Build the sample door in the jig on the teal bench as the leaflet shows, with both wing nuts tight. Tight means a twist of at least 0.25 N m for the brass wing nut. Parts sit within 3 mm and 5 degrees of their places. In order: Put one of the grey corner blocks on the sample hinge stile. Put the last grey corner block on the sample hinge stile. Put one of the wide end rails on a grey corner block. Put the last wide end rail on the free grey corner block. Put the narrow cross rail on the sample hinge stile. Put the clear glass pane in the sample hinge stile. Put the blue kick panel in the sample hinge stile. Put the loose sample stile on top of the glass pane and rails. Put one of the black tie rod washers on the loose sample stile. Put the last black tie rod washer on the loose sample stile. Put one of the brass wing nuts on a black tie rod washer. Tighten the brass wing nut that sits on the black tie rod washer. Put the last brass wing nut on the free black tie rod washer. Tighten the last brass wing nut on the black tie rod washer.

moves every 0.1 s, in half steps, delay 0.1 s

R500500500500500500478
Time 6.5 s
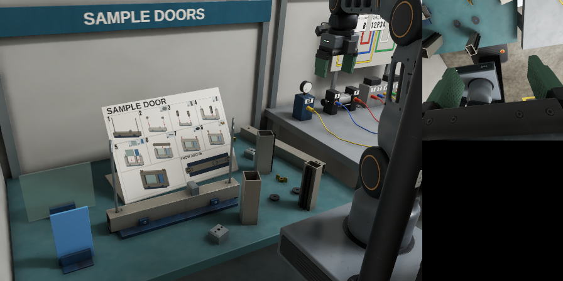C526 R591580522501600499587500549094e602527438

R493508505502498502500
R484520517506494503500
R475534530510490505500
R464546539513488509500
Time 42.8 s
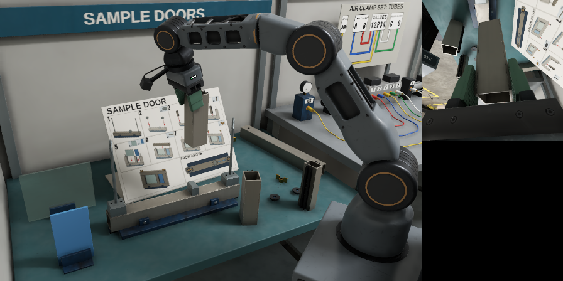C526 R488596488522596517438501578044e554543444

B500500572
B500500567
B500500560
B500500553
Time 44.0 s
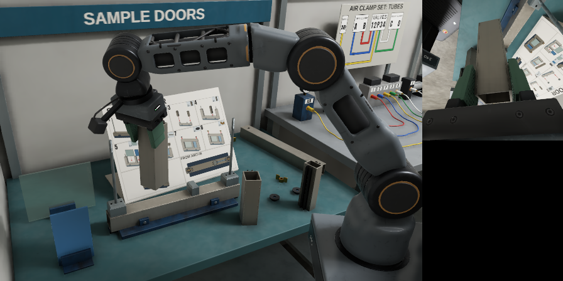C526 R469595436514596524413500549044e547543420

B546500500
B554500500
B558500500
B560500500
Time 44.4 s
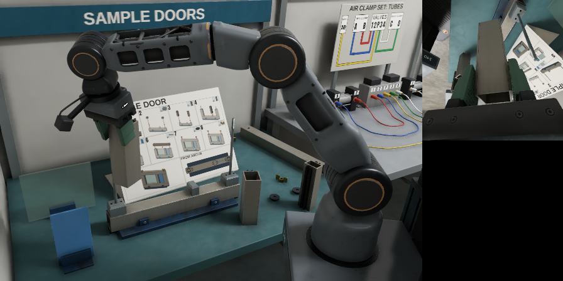C526 R450595438514596524413501549044e528543422

B558500500
B551500500
B541500500
B530500500
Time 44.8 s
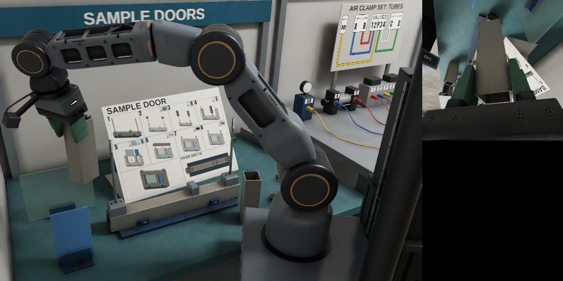C526 R425596440515596524413501549044e503543425

B516500500
hold
hold
hold
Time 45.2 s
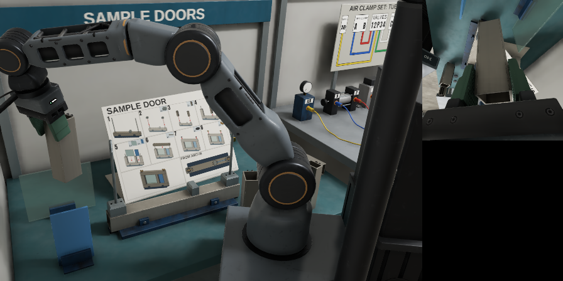C526 R417596441514596524413501549044e495543426

hold
hold
R500496500
R500480500500506500500
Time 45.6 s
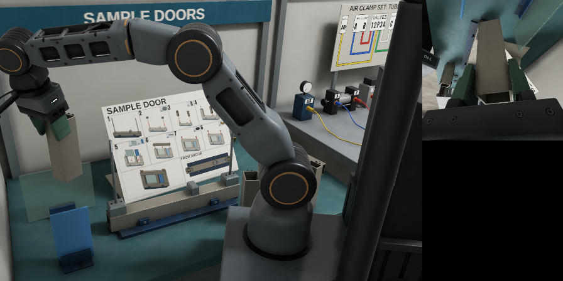C526 R418595441514596524413501549044e495543426

R504460500500514500500
R508436505500522500500
R513420509502530500500
R530412523502536500500
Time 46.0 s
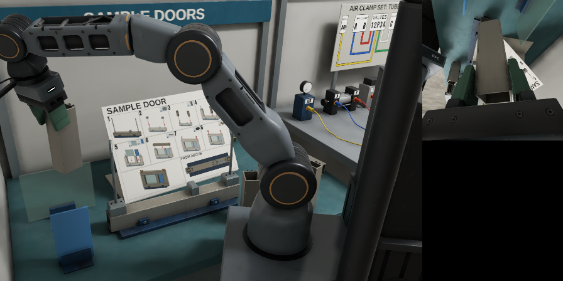C526 R418587442517596522418501558044e495544426

R548416539500540500500
R565444553500538500500
R571480557500534498500
R561504550500530498500
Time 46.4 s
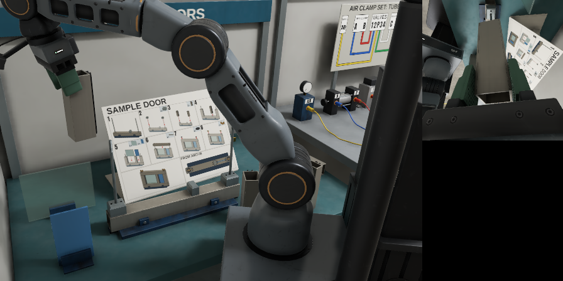C526 R428571449522596517438500578044e499541430

R546518539500524500500
R526524521500514498500
R511522507500506498500
R502514500
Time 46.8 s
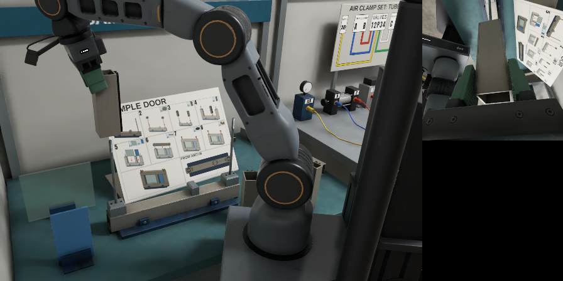C526 R438574458525596513453501588044e508536432

hold
hold
hold
R500508500
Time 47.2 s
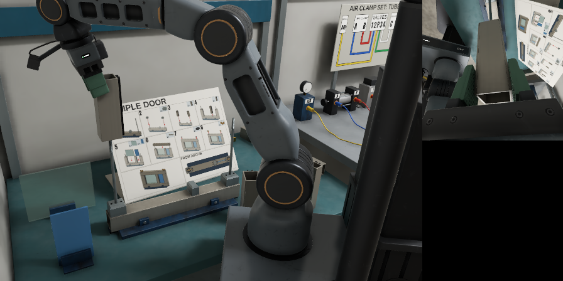C526 R438576458526596513453501588044e508536432

R500516500
R498526500
R500538500
R500556500
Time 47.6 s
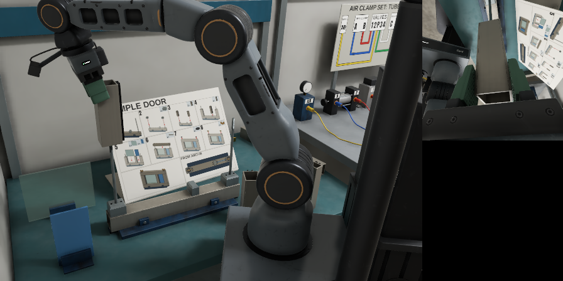C526 R438582458526596513453501588044e508536432

R500570500
R500582500
R500588500
R500590500
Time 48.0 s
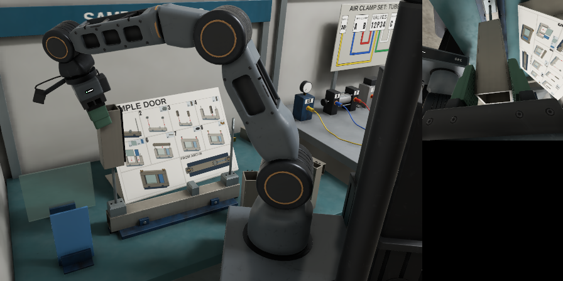C526 R439597458526596513453501588044e508536432

R500590500
R500580500
R500566500
R500552500
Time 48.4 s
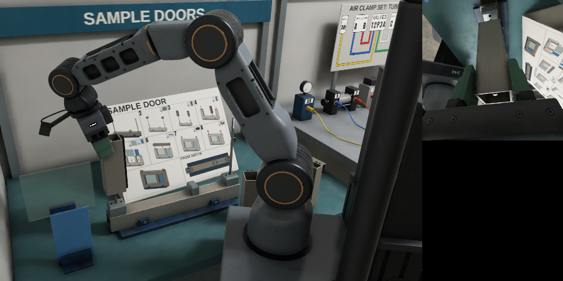C526 R439616458526596513453501588044e504538433

R500542500
R502532500
R502526500
R500524500
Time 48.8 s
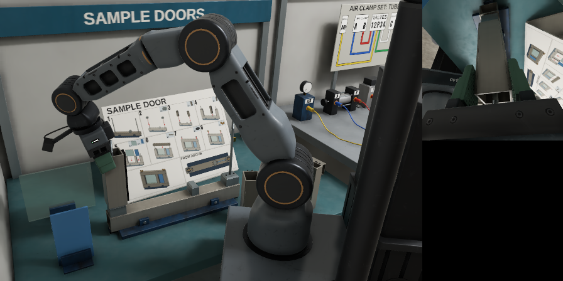C526 R439625458525596513453501588044e501540434

R500526500
R500526500
R500524500
R500514498
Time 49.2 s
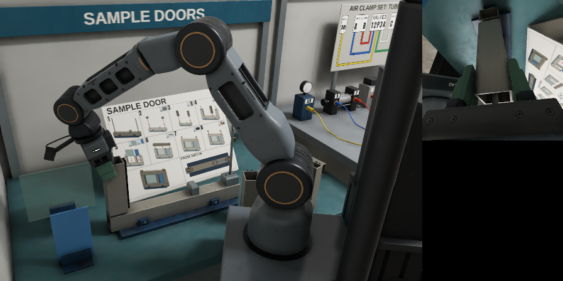C526 R439631458525596513453501588044e499542434

hold
hold
R500500500500500500500
R500502500500500500514
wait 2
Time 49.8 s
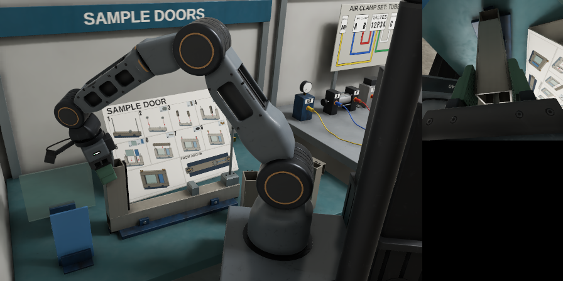C526 R439632458525596513453500588044e498542434

hold
hold
hold
hold
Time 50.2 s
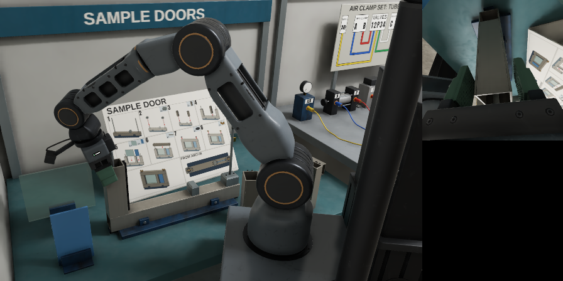C526 R439633458525596513453500588058e498542434

hold
R496480498500500500508
R490460495500502500500
R485436492500514500500
R489424491500526500500
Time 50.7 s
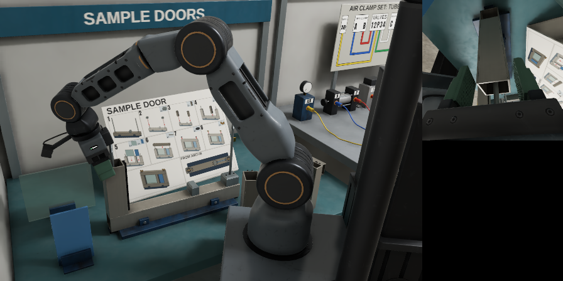C526 R438627457526596513455500589058e499541434

R526440501500540500500
R569466513500552500500
R596490522500558500500
R606504523500558500500
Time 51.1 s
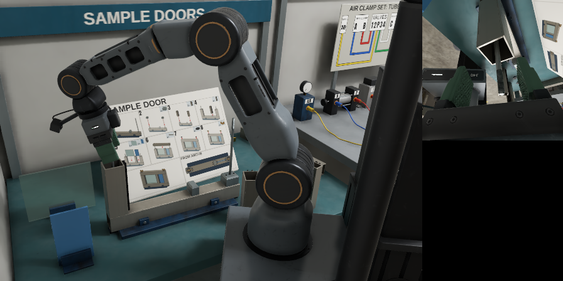C526 R446616458528596504486500599066e506537434

R608512521500556498500
R608512523500556498500
R608514523500558500500
R610514523500558500500
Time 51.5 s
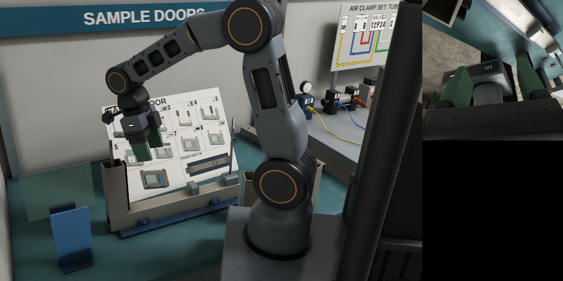C526 R470618463527596492529499596066e522531434

R610516523500558498500
R606516525500556498500
R606516525500556500500
R608516525500558500500
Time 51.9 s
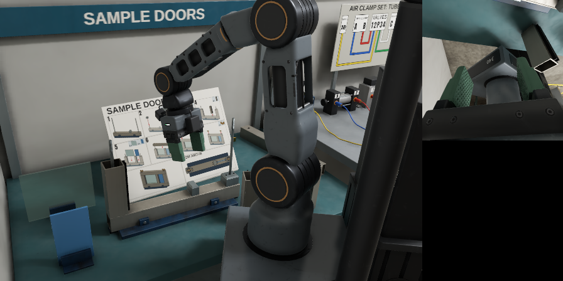C526 R493621468521596481567500574066e535528430

R608516525500558498500
R606518525500556498500
R600520524500554498500
R592522521500550498500
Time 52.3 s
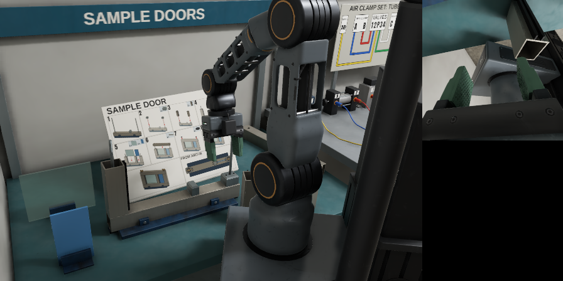C526 R516625473511596474592500539066e542527426

R578522520500542498500
R561524516502534498500
R535528510502520498500
R514526503500508498500
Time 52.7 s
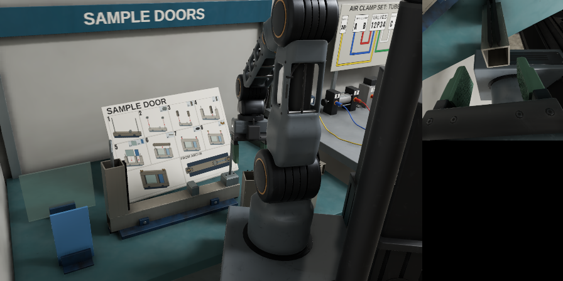C526 R532630477503596472600500510066e543527427

R502516502
R500506500
hold
hold
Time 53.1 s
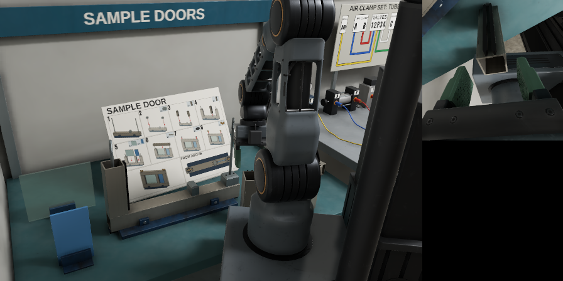C526 R532633477503596472600499508066e542527430

R502512502
R502524502
R500532502
R500536500
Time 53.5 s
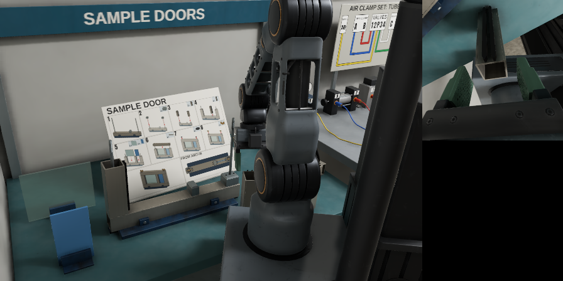C526 R533636477503596472600499508066e542527432

R500538500
R500536500
R500528500
R500520500
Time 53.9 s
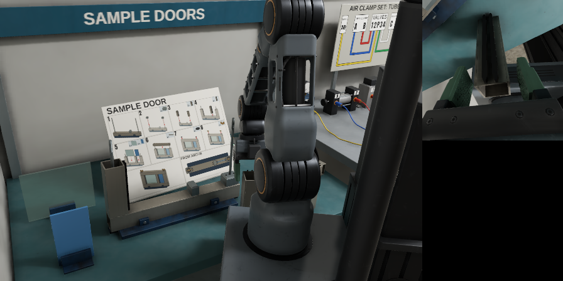C526 R533644477503596472600499508066e540529440

hold
hold
hold
R500500500500500500462
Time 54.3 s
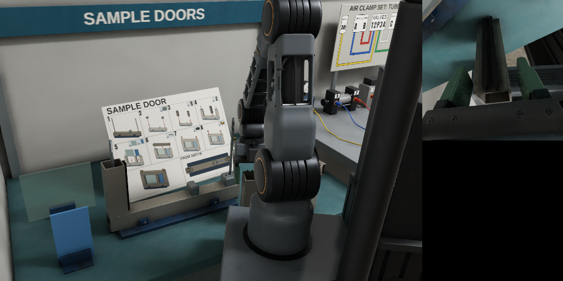C526 R533646477503596472600499508066e540529442

hold
hold
hold
hold
hold
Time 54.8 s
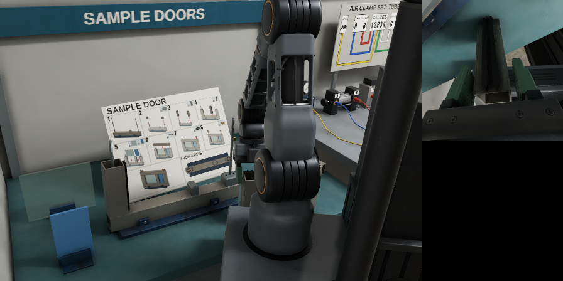C526 R533646477503596472600499508050e540529442

hold
hold
R500490500500496500500
R500472500500490500500
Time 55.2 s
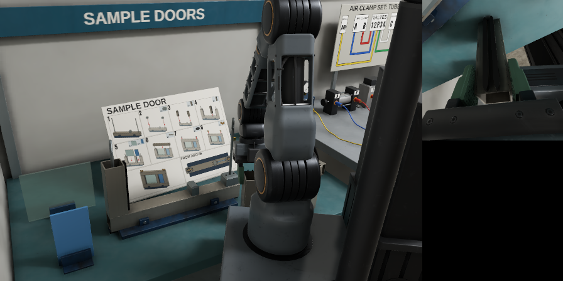C526 R533646477503596472600499509044e540529442

R500448500500478500500
R502428500500462500500
R504416500500448500500
R504412502500444500500
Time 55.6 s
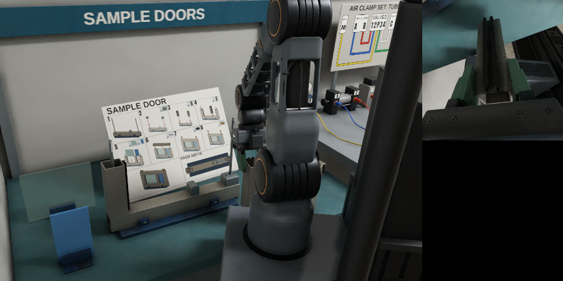C526 R533633477509596473595500530044e542527432

R502414502500444500500
R502414502498444500500
R502412504498442500500
R499412506500442500500
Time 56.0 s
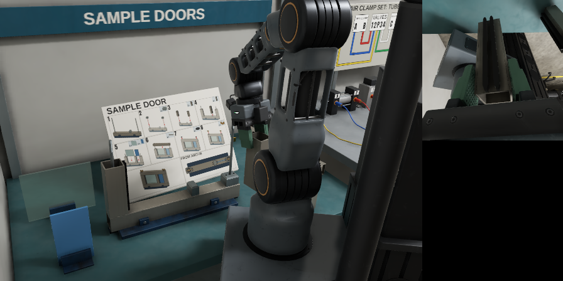C526 R533614478519596479573500568044e545527417

R497414508500444500500
R495414510500444498500
R490414515500444498500
R486414517500444500500
